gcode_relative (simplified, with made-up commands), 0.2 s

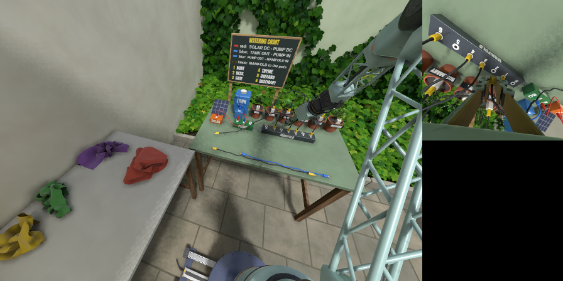R 981 -45 126, 44 25 -86, -52 86 -1, 14. Base. Camera 56 235 782, 65 22 -73, 31 -95 0

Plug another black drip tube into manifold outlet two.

G91 G1 X5.2 Y2.5 Z-16.5 A0.7 B-0.4 C-0.1 S0.0
